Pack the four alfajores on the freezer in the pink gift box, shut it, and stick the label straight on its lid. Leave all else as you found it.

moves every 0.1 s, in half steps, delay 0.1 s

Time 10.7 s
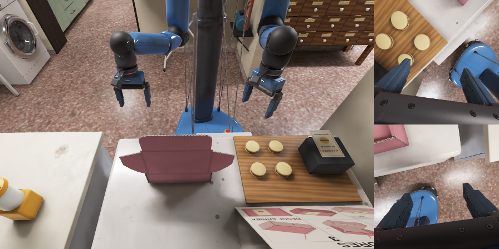C552 R445638381501598483400501501094e484606456 L556627366493599486443508582094e579595448

hold
B500497497
B500489491
B499478482
B499468474
B498460468
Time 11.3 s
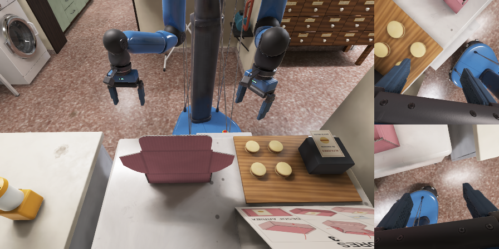C552 R432638384499598483400500506094e474606456 L543627363491599486447507584094e568595443

B498455463
B497452460
B497453460
B497455463
B498461467
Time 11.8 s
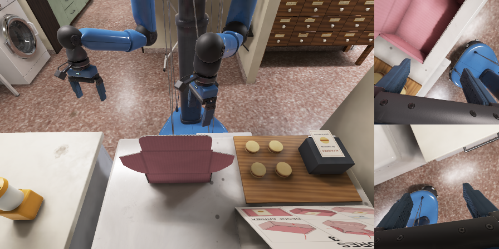C552 R390639394498599483402501521094e444606460 L496628358490599488460508591094e535595434

B499468472
B499476479
B500486488
hold
hold
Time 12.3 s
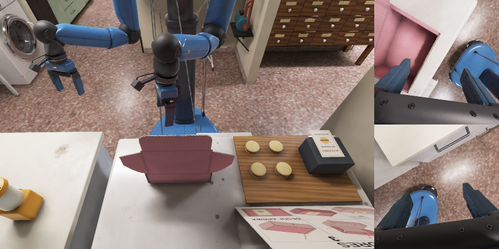C552 R372639401497598483404502527094e431606463 L476627358490599488466508594094e520595431

hold
hold
hold
hold
hold
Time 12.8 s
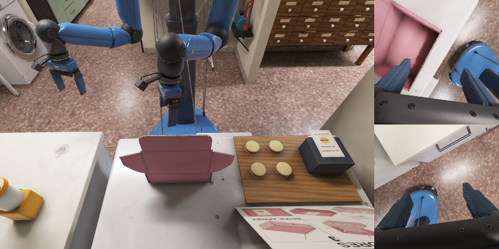C552 R374638401496598483404501527094e432606463 L478627358489599488466508594094e521595431

hold
hold
hold
R501502502 L501502502
R498516501e500514500 L498514501e500514500
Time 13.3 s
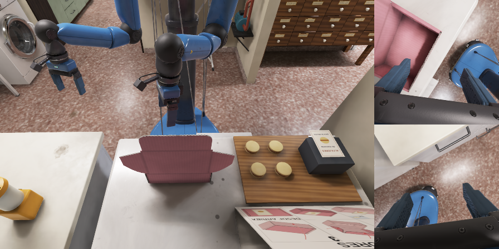C552 R374638401496598483404501527094e431606463 L478628358489599488466507594094e521595431

R497532500e500532500 L497532500e500532500
R499542498e500542500 L499542498e500542500
R502542499e500542500 L500542500e500542500
R503536500e500540500 L503536500e500540500
R501520502e499528498 L501522502e499528498
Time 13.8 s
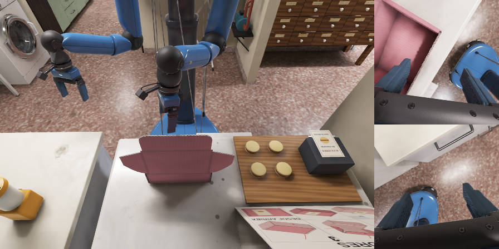C552 R374649401496599483404501527094e432616463 L477638358489599488466507594094e521605431

hold
hold
hold
L500500500
hold
R506498495498486501481 L510500497498514497467
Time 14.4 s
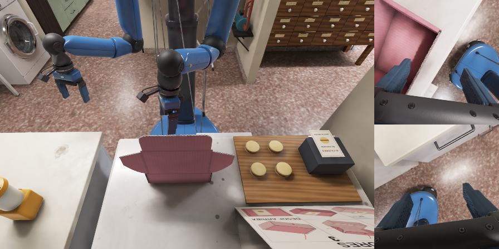C552 R374650401496598483404501527094e431617463 L477639358489599488466508594094e521606431

R517494486498460504500 L525500493492538493500
R528490478496434508500 L540498489487562487500
R538486470493412511500 L552498485484582482500
R542482467491400512500 L559498484483594478500
R544482465490398516500 L560496483485600474500
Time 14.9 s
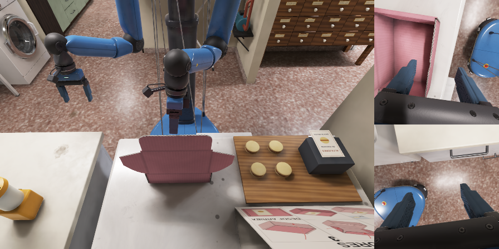C552 R380648397500598479402496481079e432617463 L485639356492598484510517598066e524608432

R544484465486398518500 L562498482485598471500
R544484465486398518500 L559498482485598471500
R541482465485400520500 L559498481488598469500
R543482464482400522500 L561500480490598467500
R544482465480400523500 L561502480490598465500
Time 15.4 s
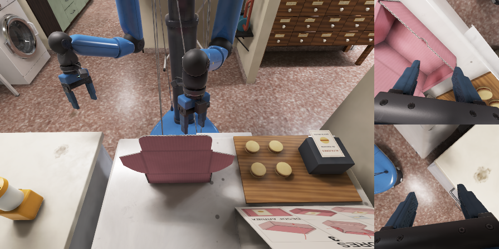C552 R392643387508595471462476411075e432617463 L502638351499597475587513547061e529610435

R544484465480400526500 L561504480492596463500
R541484465478402527500 L561506477493596462500
R542482467477402529500 L561508475494596459500
R544482465473404531500 L559512474495594458500
R544482465472404532500 L559514474495594455500
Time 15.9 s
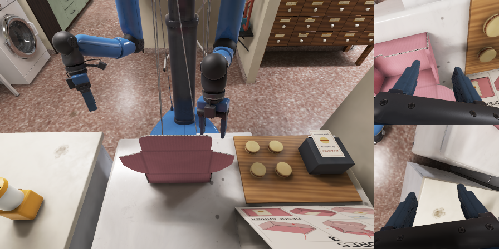C552 R405638377517591462563460433075e432617462 L521640344506594465584476451061e535612438

R542482467472406535500 L562514472497594454500
R542482467470406536500 L562516472500592452500
R543482464468408537500 L561518470502590450500
R543482464467408539500 L559520469500590449500
R542482467465410540500 L561520467502590448500
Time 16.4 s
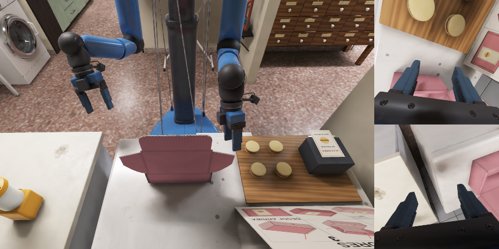C552 R417633368524586455597483519075e432617460 L538644337513589457502457410061e539612439

R542482467462412542500 L561522470504588446500
R542482467461412544500 L559522469505588445500
R542482467462414545500 L559522469507586444500
R542482467460416546500 L553518471506576447500
R543482464457418549500 L543514477505560458500
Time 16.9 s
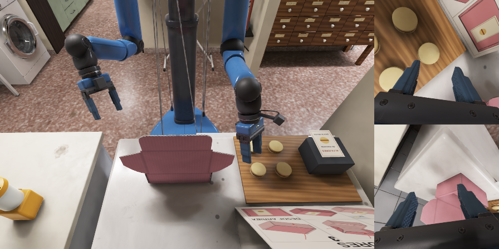C552 R429628358531579448547535581075e432617457 L554651328519584449419484443061e543612437

R542482467455420550500 L527508486503538472500
R542480467455420550500 L512504496502516486500
R538482470459430545500 L503500500500504497500
R528486478466444537500
R519492485479464524500
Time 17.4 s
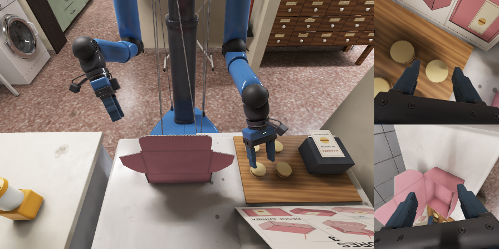C552 R441624350538572442466569564075e432616454 L559652326521582447407500464061e543612437

R508496494490486510500
hold
R500500503500500500500
hold
hold
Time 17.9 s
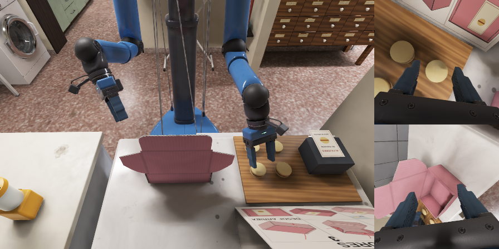C552 R442623348539571441454570554075e432616454 L559652326521582447407500464061e543612437

hold
hold
R498498501
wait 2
R500500500
E502500
E517500
E544500
E578500
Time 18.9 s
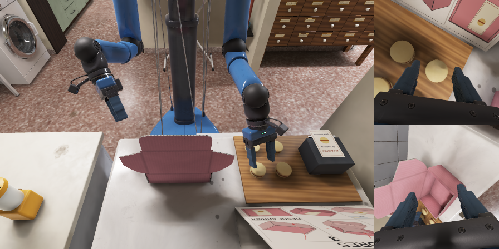C552 R442623348539571441454570554075e432616454 L559652326521582447407500464061e543612437

E609500
E630500
E638500
E631500
E611500
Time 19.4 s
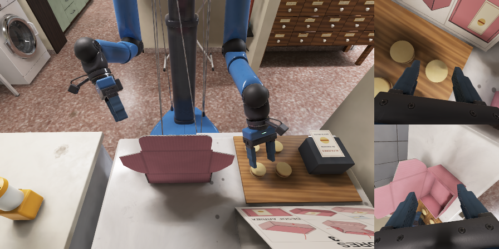C552 R442623348539571441454570554075e432616454 L559652326521582447407500464061e543612437

E579500
L500500502
hold
hold
hold
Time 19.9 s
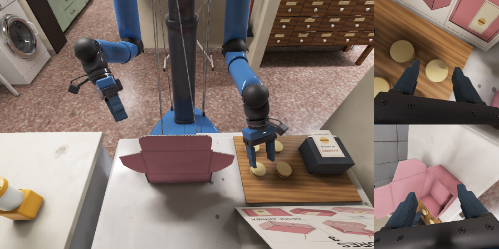C552 R442623348539571441454570554075e432616454 L559652326521582447407500464061e543612437

hold
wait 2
L498516493
L498532489
L500536489
L500534494
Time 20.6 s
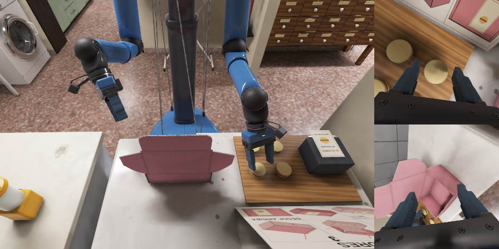C552 R442623349539571441454570554075e432616454 L559656325521582447407500464061e543611436

L499530497
L500524500
L500514500
hold
hold
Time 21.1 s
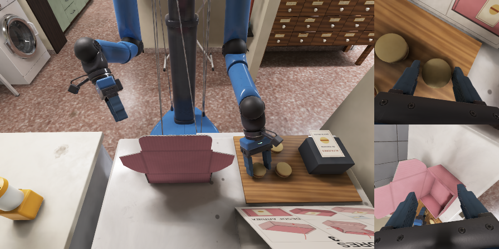C552 R442623348539571441454570554075e432616454 L559664324521582447407500464061e543611435

L499498502
hold
L500500500500500500489
hold
L500498500
hold
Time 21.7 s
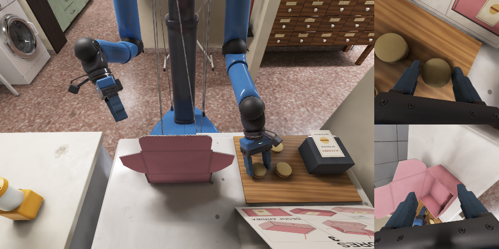C552 R442623348539571441454570554075e432616454 L559664324521582447407500464051e543611435

L500486500
L500462500
L487442502
L463432504500504500500
L437438505500508500500
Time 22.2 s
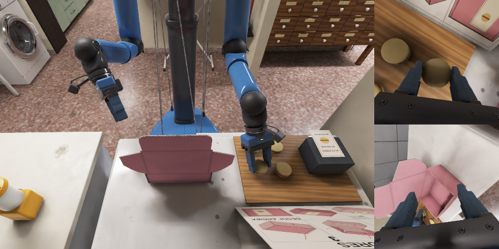C552 R442623348539571441454570554075e432616454 L558656324520582447407500464051e543611435

L414454508500512500500
L400470507500512500500
L394478505500512500500
L395482503500514500500
L396488501500514500500
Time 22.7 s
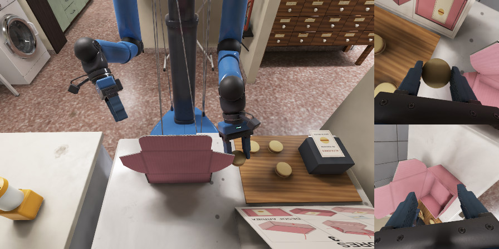C552 R442623348539571441454570554075e432616454 L532644325515582445403500475051e535611435

L395492497500514500500
L394496494502514501500
L394496494502514501500
L393498496500514500500
L393498496499514502500
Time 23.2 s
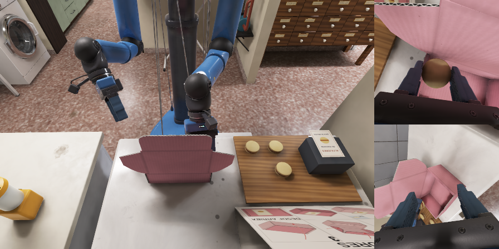C552 R442623348539571441454570554075e432616454 L505643324508582444401501486051e528608430

L394496494499514502500
L410502496500512500500
L439514498500508500500
L468518499
L489508500499502502500
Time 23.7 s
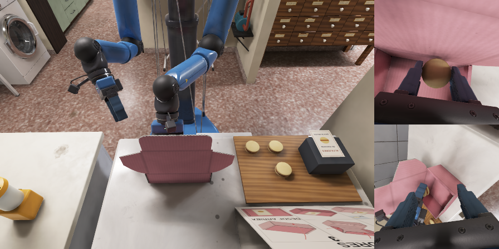C552 R442623348539571441454570554075e432616454 L479645322502582443400501497051e517602425

hold
hold
hold
L500524500
L500548500
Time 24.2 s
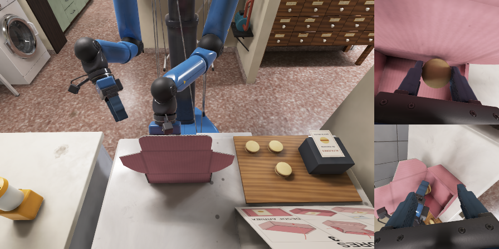C552 R442623348539571441454570554075e432616454 L479645322501582443400500498051e517602425

L500562500
L500564500
L502556501
L502542501
L500530500
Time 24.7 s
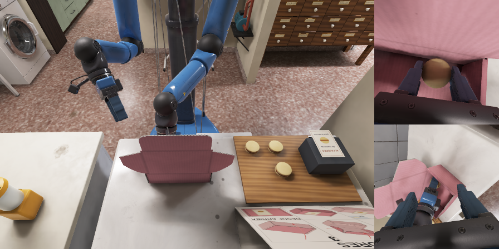C552 R442623348539571441454570554075e432616454 L479661322501582443400500498051e517602424

L499520502
L499510502
hold
L500498500
hold
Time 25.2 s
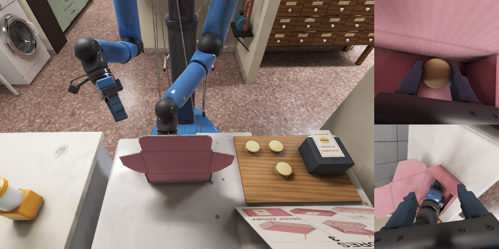C552 R442623348539571441454570554075e432616454 L479666322501582443400500498051e517601424

hold
hold
hold
L498498499
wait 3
L502500501500498500510
hold
L500498500
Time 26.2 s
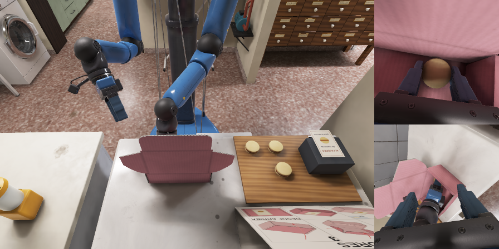C552 R442623348539571441454570554075e432616454 L479666322501582443400500497051e517601423

hold
L499486502
L499466502
L501440504
L502414507
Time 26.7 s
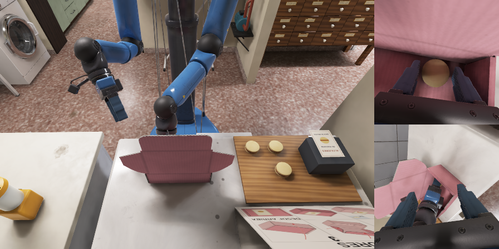C552 R442623348539571441454570554075e432616454 L479662322502582443400500497061e517602424

L518410509500498500500
L550424509500494500500
L580450507500490500500
L601482504501486498500
L612500501501484498500
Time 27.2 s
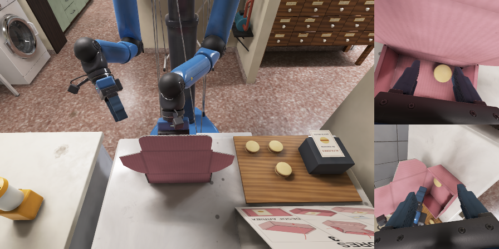C552 R442623349539571441454570554075e432616454 L491641324504582443400500492061e524607429

L614504500500484500500
L614506502500484500500
L611506503500484500500
L611506503500484500500
L612508501501484498500
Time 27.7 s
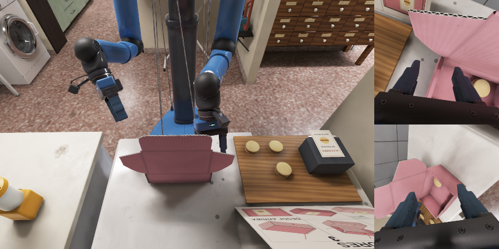C552 R442623348539571441454570554075e432616454 L522643325513582444403499477061e534610435

L612512501501484498500
L610516501500484500500
L610518501500484500500
L610518501501484498500
L609518503499484497500
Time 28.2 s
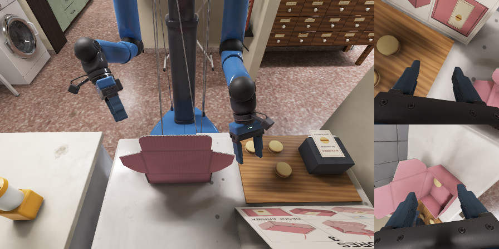C552 R442623348539571441454570554075e432616454 L553647326521583448407500463061e542611436

L609518503498484499500
L599518503500486500500
L578512500500488500500
L549508500
L521502501
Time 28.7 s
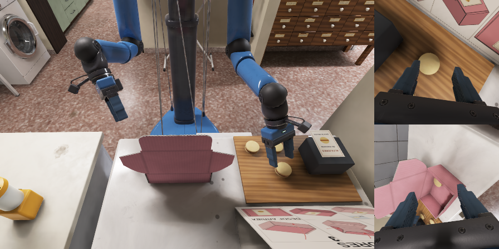C552 R442623348539571441454570554075e432616454 L579652327527582450413500451061e548610434

hold
hold
hold
hold
L505518493
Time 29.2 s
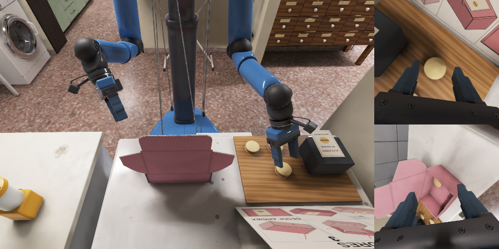C552 R442623348539571441454570554075e432616454 L580652327528582450413500451061e548610434

L507534486
L507540486500498500500
L505536491
L501532496
L500526500
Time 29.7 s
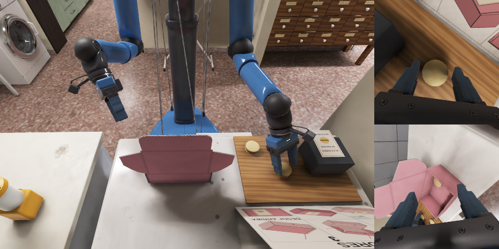C552 R442623348539571441454570554075e432616454 L581661324528582451413500451061e549609432

L499514502
hold
L500500500
hold
L500500500500500500489
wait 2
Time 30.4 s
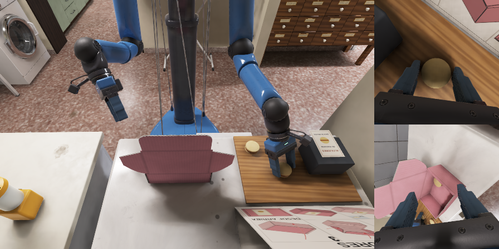C552 R442623348539571441454570554075e432616454 L581664324528582450413500451061e549609432

hold
hold
hold
L500494500
L500474500
L496450501
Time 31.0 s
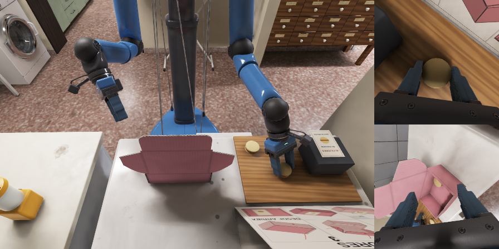C552 R442623348539571441454570554075e432616454 L581663324528582451413500451051e549609432

L472438501500506500500
L444438503500510500500
L416456504500514500500
L399474505500516500500
L392482504500518500500
